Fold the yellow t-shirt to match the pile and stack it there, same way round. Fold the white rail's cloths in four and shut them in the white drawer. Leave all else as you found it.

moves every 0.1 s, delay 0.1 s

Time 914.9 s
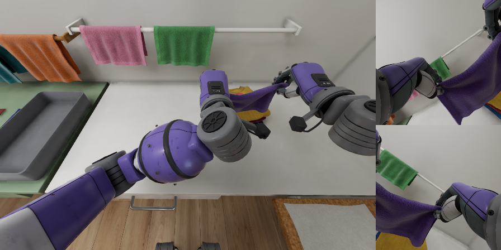C552 R566563332500575566500434575002t516540624i522557625m504557625r488554620e626528236 L519567330500576565500565424001t515464624i523447625m504448624r488451620e454586276 E500552

R501523492497500500500 L500523493497500500500
R500526492497500500500 L500524493497500500500
R499526493497500499500 L500525493497500500500e493507491
R500526493497500499500 L500524493497500500500
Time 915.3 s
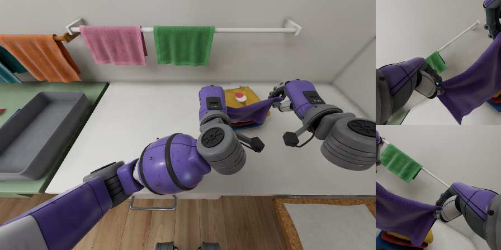C552 R566575328500578563500437578002t516540624i522557625m504557625r488554620e626530236 L519579327500579561500561421001t515464624i523448625m504448624r488451620e452589271 E500552

R500526493497500500500 L500523492497500500500
R500525492497500500500 L500522491497500500500
R500523491497500500500 L500520490497500500500
R500523489496500500500e499507499 L500520488497500500500
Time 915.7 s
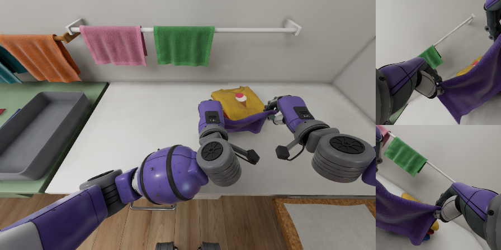C552 R566586324500581559500441581002t516540624i522557625m504557625r488554620e625531237 L519588323500582558500558418001t515464624i523448625m504448624r488451620e450593267 E500552

R500521487496500500500 L500519486497500500500
R501520486497500500500 L500518485497500500500e496505491
R500518485497500500500 L500516485497500500500
R500518484497500500500 L500516485496500500500
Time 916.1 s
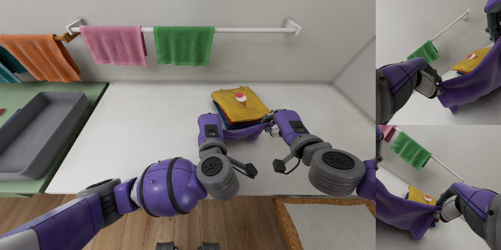C552 R567593319500583556500444583002t516540624i522557625m504557625r488554620e625533236 L519595317500584555500555416001t515464624i523448625m504448624r488451620e448595262 E500552

R500517484497500500500 L500516484496500500500
R500516484496500500500 L500514485497500500500
R500515484496500500500t502520491 L500513485497500500500
R500515483496500500500 L500513484497500500500
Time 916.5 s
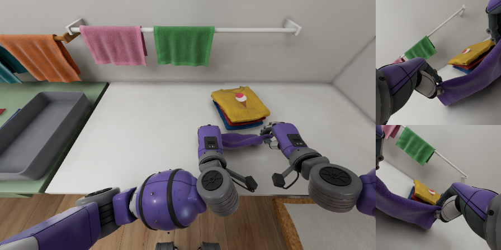C552 R567600312500586551500449586002t516540624i522557625m504557625r488554620e625534235 L519601310500586551500551414001t515465624i523448625m504448624r488451620e448598257 E500552

R500514483497500500500 L500513484497500500500
R500512484497500500500 L500512485497500500500e499503493
R500512485497500500500 L500511485497500500500e499503494
R500511485497500500500 L500510486497500500500i497513495e500503493
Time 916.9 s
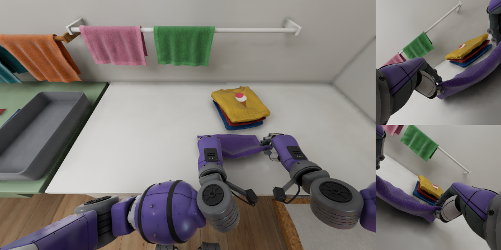C552 R566606304500588547500453588002t516540624i522557625m504557625r488554620e626535233 L519607303500588547500547412001t515465624i523448625m504449624r488451620e447599254 E500552

R500511485497500500500 L500510486496500500500
R501510485496500500500 L500510486497500500500t503475490
R500510486496500500500 L500509487497500500500
R500509487497500500500e499503494 L500508488497500500500
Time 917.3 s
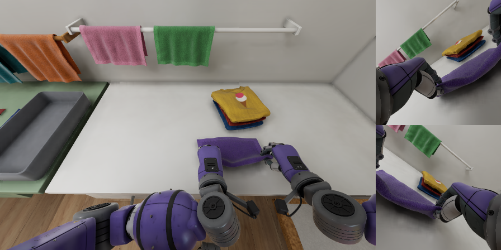C552 R567610298500590543500457590002t516540624i522557625m504557625r488554620e626536232 L519610297500590543500543410001t515465625i521448625m504449624r488451620e446601250 E500552

R500509488497500500500 L501508488497500500500
R501509487497500500500 L501508488497500500500
R500506490498500500500 L500507490
R500507490498500500500 L500506491498500500500
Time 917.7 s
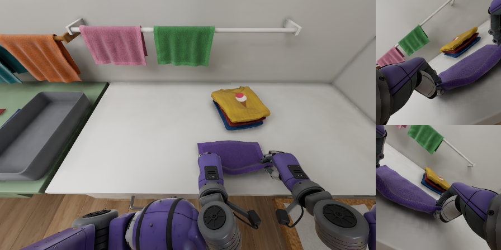C552 R567614292500592540500460592002t516540624i522557625m504557625r488554620e626536230 L519614292500592540500540408001t515465625i521448625m504449624r488451620e446602246 E500552

R499507490498500500500 L500506491498500500500
R500506491498500500500 L500505491498500500500
R500503494 L500503495
L500502498
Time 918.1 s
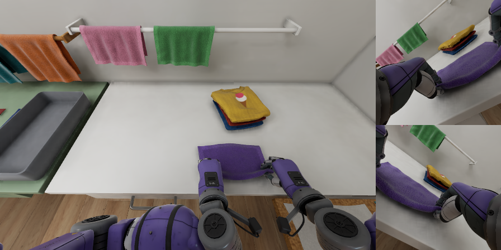C552 R567616289500593538500462593002t516540624i522557625m504557625r488554620e626537230 L519616289500593538500538407001t515465625i521448625m504449624r488451620e446603244 E500552

L500501500
hold
Rr500501501
R500500500499498500500t501510495i499495497m500501499r499506501 L500500499499500500500t502485494i500504497m500497500r500493501e501499504
R500500499t499491500i499510500m500512501r499514502 L500500498498500500500t501504499i500487500m500486501r499481502
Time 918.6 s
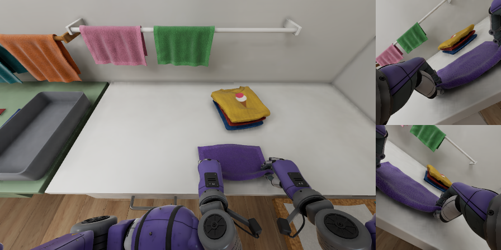C552 R567616289500593538500462593002t516540624i522557625m504557625r488554621e626536229 L519616289500593537500537407002t515465625i521448625m504449624r488450620e446603245 E500552

R501499498499497500500t499478501i500519501m500518501r500518501 L500499498497500500500t500517500i500474501m500481501r500478501
R501499498499497500500t499475502i500520501m500517501 L500499499497500500500t500522501i500477500m500478501
R500499498498497500500t500483501i500512500m500510500r500511500 L501499498498500500500t500516500r501489500
R500500497498498500500 L500500498498500500500i500496499m500493500r500493500
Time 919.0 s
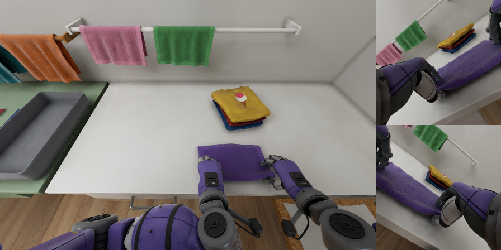C552 R567615289498593536496464593038t515523624i521576626m504575626r488573622e626535227 L519616288500594534500534406038t515478624i521424626m504426625r488428622e447603245 E500552

R501501497499498499500t500492500 L500500498498500500500t500506500
R501501498499497500500t500493500 L500500498497500500500t500506500i500501500
R501501498498497500500t500493500 L500500498t500505501
R501501497498497500500t500493500 L500500498498500500500
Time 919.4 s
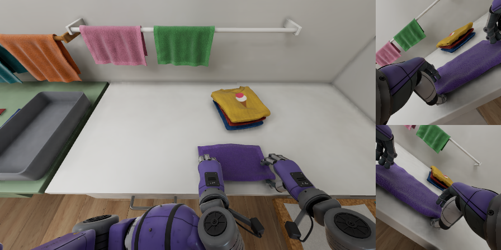C552 R567615287497594534492466594045t516517624i521578625m504577625r487578622e626533224 L519615287500595530500530405047t515485624i521423625m504423625r487422622e447603244 E500552

Rt499494500 L500500498498500500500
R501501498499498500500 L501500498497500500500
R501501498498497500500 L501500498t500501500
R501500498498497499500 L500500498498500501500
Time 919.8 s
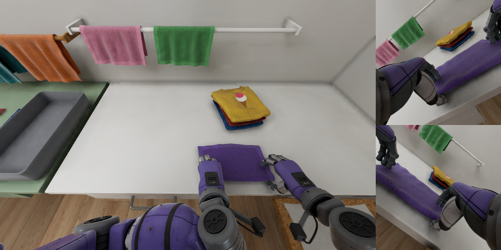C552 R567615287496595532489468594048t515515624i521578625m504577625r487578622e627531222 L519615286500596527500527404049t515486625i521423625m504423625r487422622e448603244 E500552

R501500498499497499500t499497501 L500500498498500500500t500499500
R500500498499497500500t499499501 L500499499498500500500t500498500
R501500498499498500500 L500499499498500500500
R501500498499498500500t499500500 L500499499497500500500t500498500
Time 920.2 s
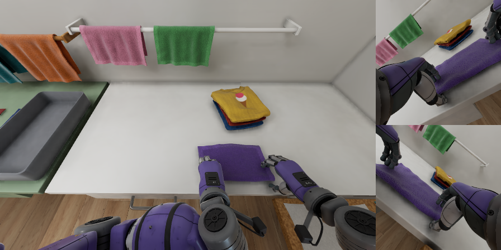C552 R567615286495595530485470594049t515514625i521578625m504577625r487578622e627530220 L519615285500597524500524403048t515485625i521423625m504423625r487422622e449603244 E500552

Rt500501500
Rt500502500
Rt501502500
Rt501502500
R500499500500499500500t500503500i500497500m500497500r500497500 L500499499t500497500i500502500m500503500r500503500
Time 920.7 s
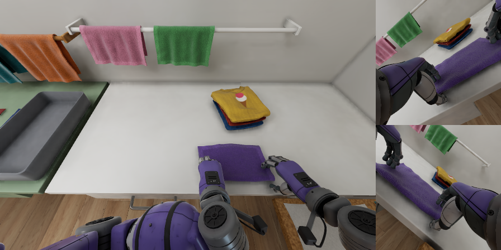C552 R567615285495596529483471594047t515515625i521578625m504577625r487578622e627530220 L519615285500598522500522402046t515484625i521423625m504423625r487422622e449603243 E500552

R501496500501497501500t500504499i500498500m500499500r500496500 L500493499t500495499m500501500r500504500e504501495
R502493500503495501500t501516497i500492499m500495499 L500487499t501483497i499509499m500504499e508502490
R503491501504493501500t500502500i500499500m500499500 L499483499t500499500i499500500m500501500e511503487
R502489501504492501500t501512498i500493499m500495499 L498482500501500500500t501489498i500507499m500505499e511503486
